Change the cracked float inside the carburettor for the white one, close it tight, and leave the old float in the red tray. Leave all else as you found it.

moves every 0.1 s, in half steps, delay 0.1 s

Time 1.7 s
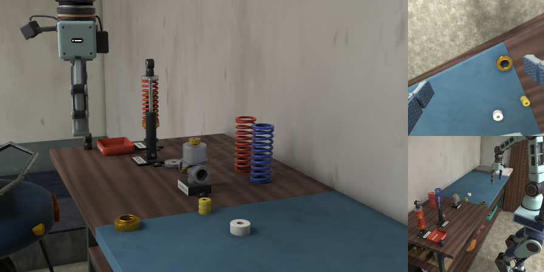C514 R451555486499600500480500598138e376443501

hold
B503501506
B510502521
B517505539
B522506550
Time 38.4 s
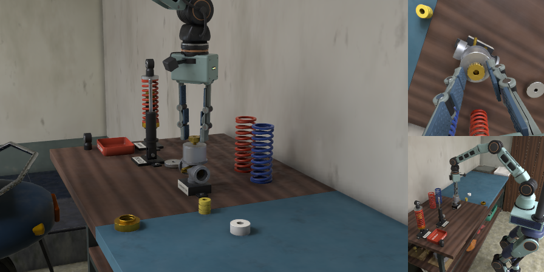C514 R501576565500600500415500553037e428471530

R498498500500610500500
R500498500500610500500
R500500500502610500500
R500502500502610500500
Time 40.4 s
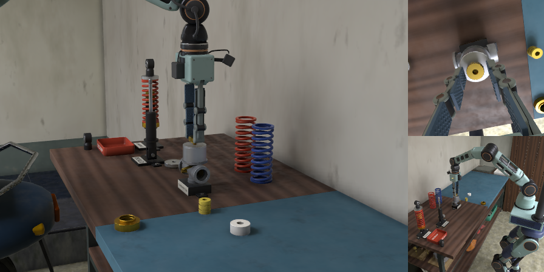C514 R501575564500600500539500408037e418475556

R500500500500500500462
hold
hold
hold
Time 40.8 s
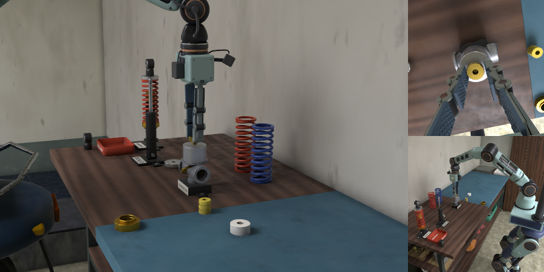C514 R501575565500600500538500408027e418475556

hold
hold
hold
hold
R500500498500468500500
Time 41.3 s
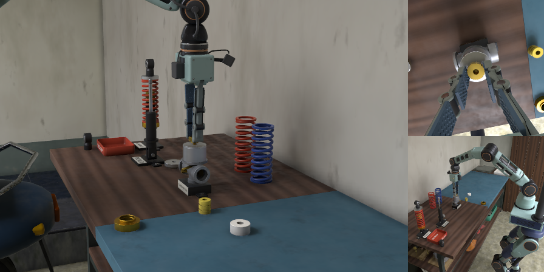C514 R501575565500600500538500408026e418475556

R500500498498434500500
R500500498498410500500
R500500498500398500500
R500500498500392500500
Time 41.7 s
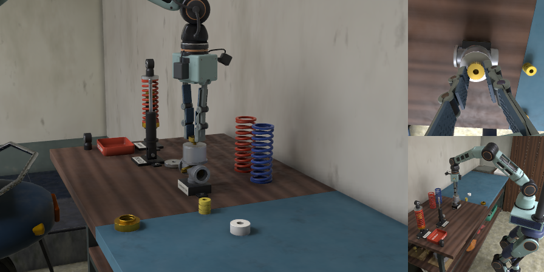C514 R501575565500600500573500432026e419474553

R500500500500390498500
R500500500500390498500
R500500500500390500500
R500500500500392500500
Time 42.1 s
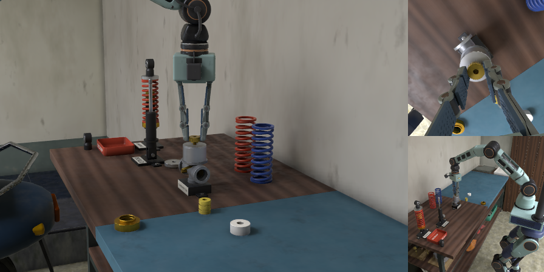C514 R501575565500600500600500508026e421472547

R500500500500392498500
R500500500500388498500
R500500500498392500500
R500500500498390500500
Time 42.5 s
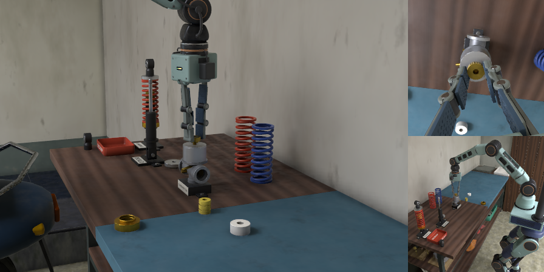C514 R501575565500600500561500579026e423470542

R500500500500388500500
R500500500500390500500
R500500500500392500500
R500500500500390500500
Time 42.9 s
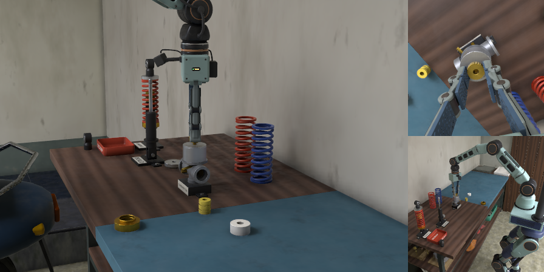C514 R501575565500600500493500600026e425470536

R500500500500390500500
R500500500500390498500
R500500500500390498500
R500500500500388500500
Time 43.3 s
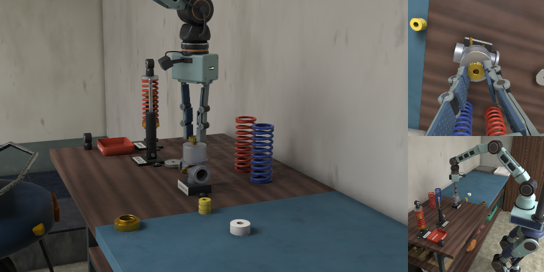C514 R501575565500600500415500553026e427470530

R500500500498390500500
R500500500500388500500
R500500500500390500500
R500500498500392498500
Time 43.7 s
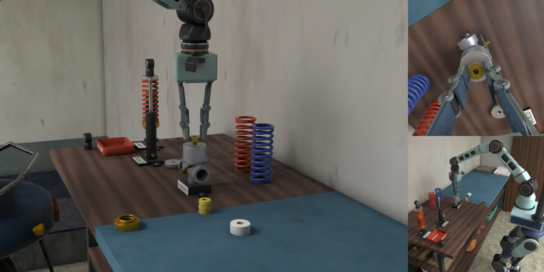C514 R501575565500600500404500471026e430472525

R500500500500392498500
R500498500500388500500
R500498500500390500500
R500496500500390500500
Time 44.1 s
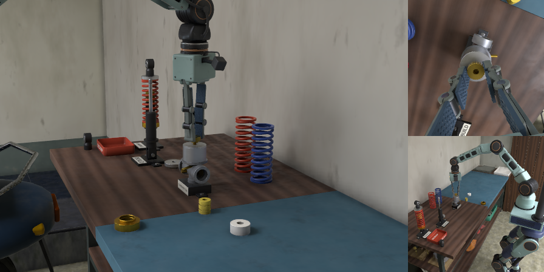C514 R501575565500600500456500410026e432474519

R500496500500396498500
R500496500500420500500
R500496500500450500500
R500496500500478500500
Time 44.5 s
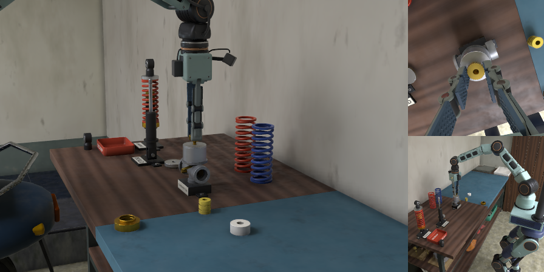C514 R501574565500600500529500404026e434476515

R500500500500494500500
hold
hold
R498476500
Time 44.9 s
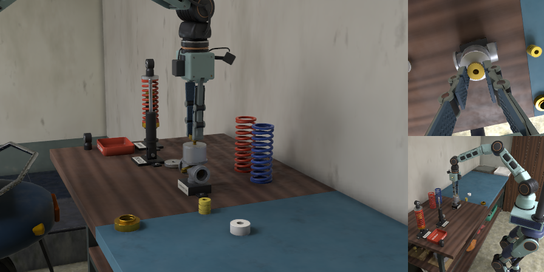C514 R501574565500600500538500408026e435476514

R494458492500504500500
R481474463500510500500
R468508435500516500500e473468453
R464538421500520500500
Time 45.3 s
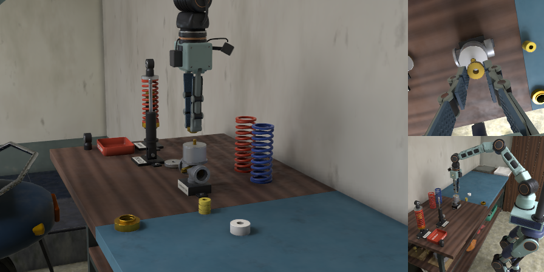C514 R500569563500600500536500407027e431472512

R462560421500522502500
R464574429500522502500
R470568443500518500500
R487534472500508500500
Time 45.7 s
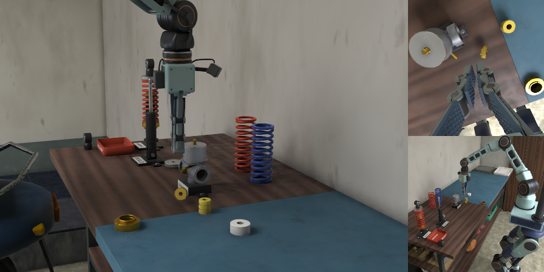C514 R491579547500600500522500402006e427468502

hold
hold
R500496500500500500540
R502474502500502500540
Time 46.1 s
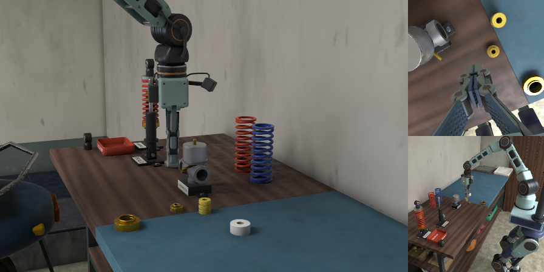C514 R489585541500600500516500401000e427468500

R504448510500504500540
R515434534500508500540
R528436557500510500540
R540460581500510500540
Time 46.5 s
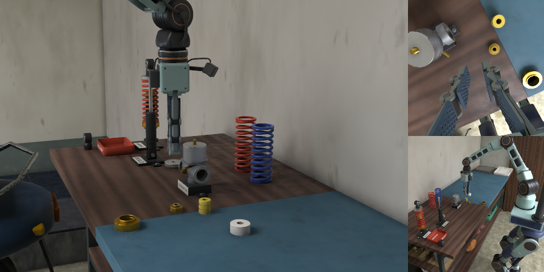C514 R490578543500600500513500401023e424465502

R545488591500508500528
R538514577498508502500
R526524549500506500500
R513516528
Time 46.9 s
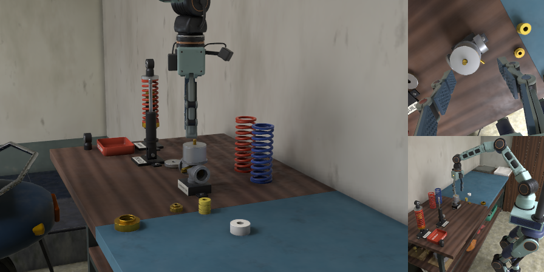C514 R499572561499600499506500400072e432473513

hold
R502500500
hold
R500504498
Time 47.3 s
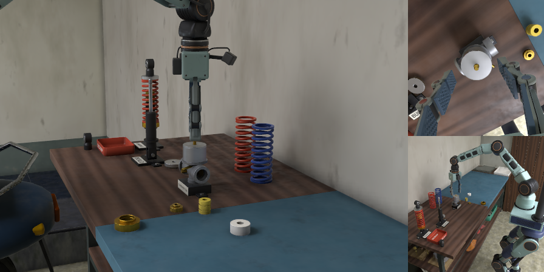C514 R501574565500600500505500400072e434475515

R500514500
R500526500
R500532500
R500530500
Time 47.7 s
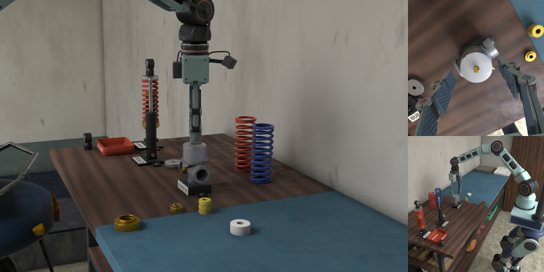C514 R501576565500600500505500400072e435476515

R500524500
R500518500
R500508500
hold
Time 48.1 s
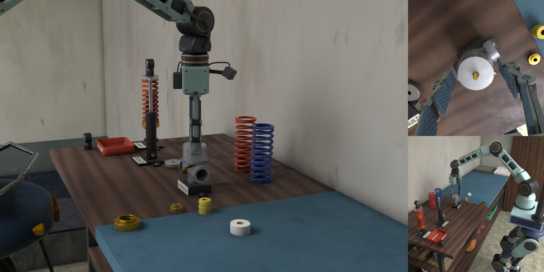C514 R501582565500600500505500400072e436478516

hold
R500500500500502500477
hold
hold
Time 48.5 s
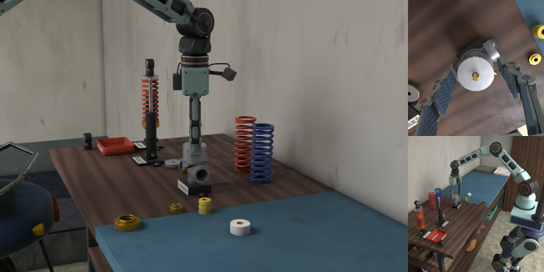C514 R501582565500600500504500400072e436478516

hold
hold
hold
R500500500500500500493
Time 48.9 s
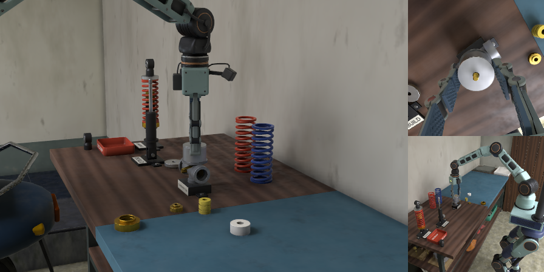C514 R501583565500600500504500400055e436478516

R500500500500500500504
hold
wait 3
R500478500
R500458500
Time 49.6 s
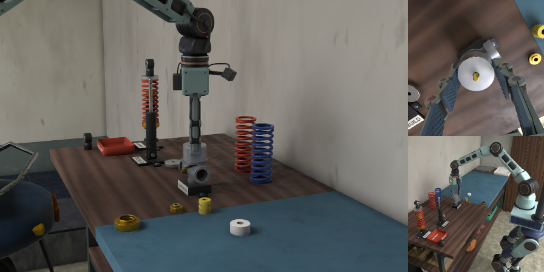C514 R501583565500600500504500400055e436478516

R500444500
R498444500
R492442498
R478446495
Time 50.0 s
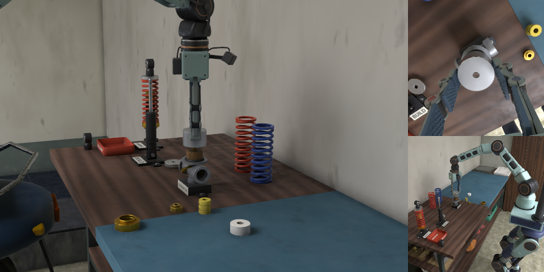C514 R501572565500600500504500400055e433474515

R448476488
R419512482
R409540483
R415556483
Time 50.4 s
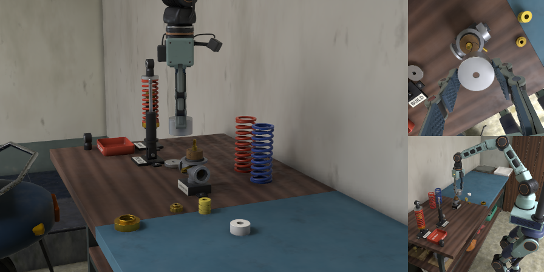C514 R490567563501600500504500400055e425465512

R433574484
R446588488
R466592493
R480590497
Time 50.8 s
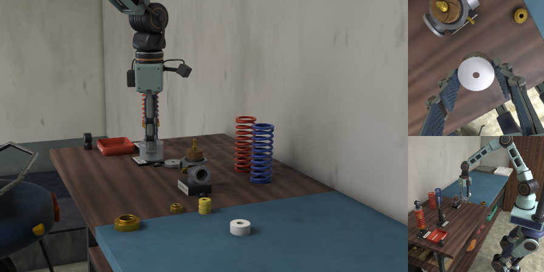C514 R476580559501600500504500400055e421462510

R490576498
R496556498
R498538500
R500522500
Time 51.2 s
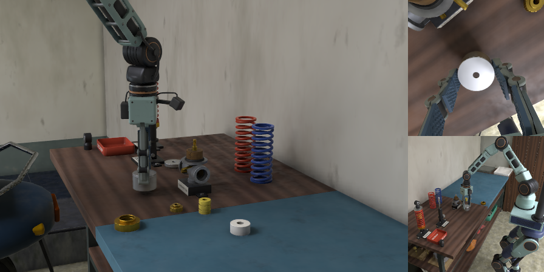C514 R471598559500600500504500400055e428468513

hold
R500504500
hold
hold
R500504500500500500512
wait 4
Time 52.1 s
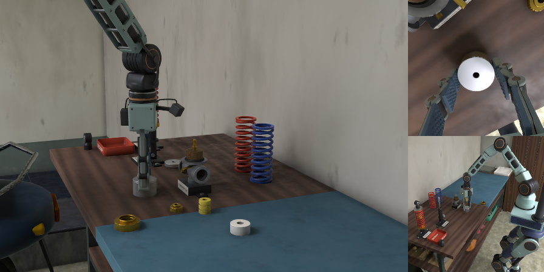C514 R471602559500600500504500400055e429469514

hold
hold
hold
R502486500
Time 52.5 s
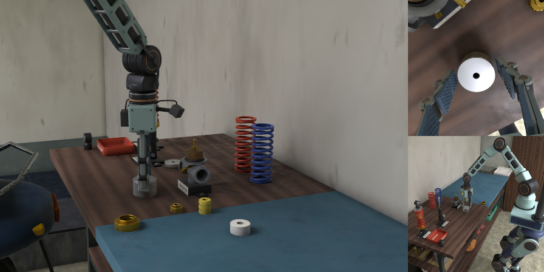C514 R471603559500600500504500400067e429469514

R502462500
R512438502500500494500
R528422507500498488500
R550418510500500484490
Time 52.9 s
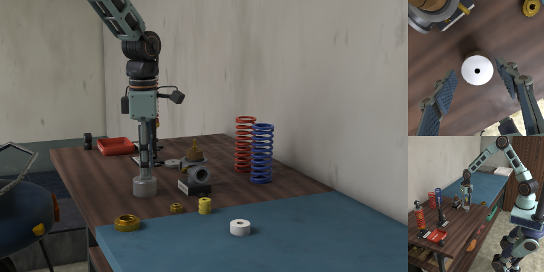C514 R473593559503600500504500400067e425465513

R566426514501500482500
R579434518501500480500
R583440519501500480500
R577454518499500482500
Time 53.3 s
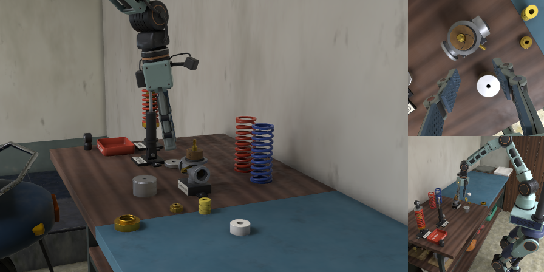C514 R488577562517598501504500400057e420461513

R560478512500500486500
R540494509502500490500
R518498503
R504498502500500498500
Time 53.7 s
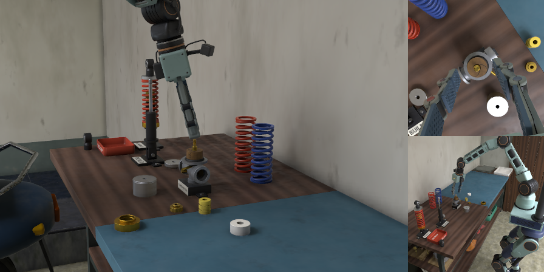C514 R500572565526597501504500400057e422462515

hold
R500502500
hold
hold
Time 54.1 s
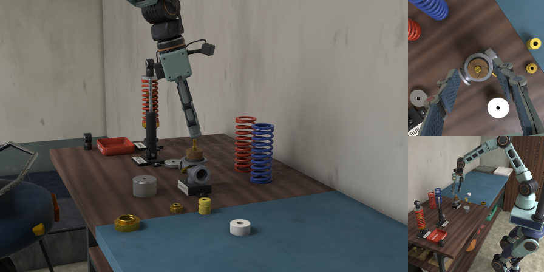C514 R500572565526597501504500400057e422462516

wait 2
R500522498
R500544498
R500550500
R500540502
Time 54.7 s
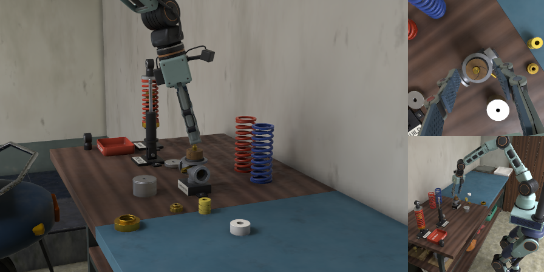C514 R500577564526597501504500400057e424464516

R498534500
R500522500
R500512500
hold
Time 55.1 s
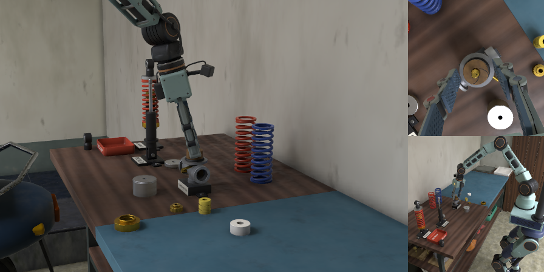C514 R500584565526597501504500400057e426467518

hold
R500500498500500500480
hold
hold
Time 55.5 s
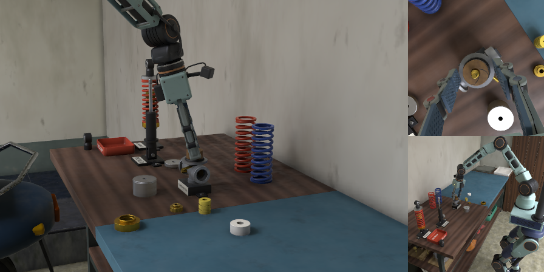C514 R500585565526597501504500400056e426467518

hold
hold
R500498500
hold
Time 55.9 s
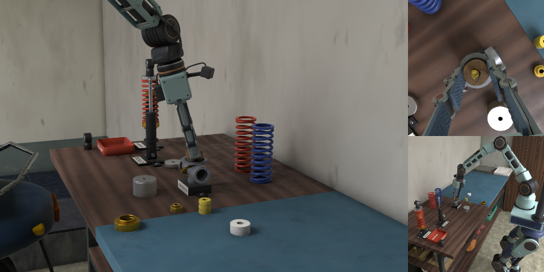C514 R500585565526597501504500400039e426467518

hold
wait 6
R500478502
R500456502
R500446500
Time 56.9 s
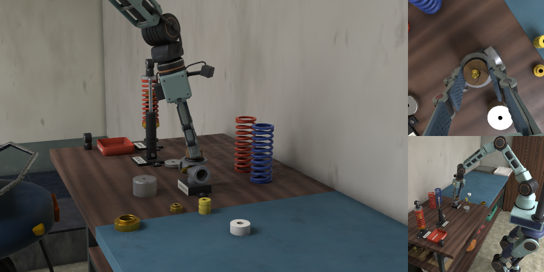C514 R500583565526597501504500400039e426466517

R496446502
R486446510
R471448523
R445468542
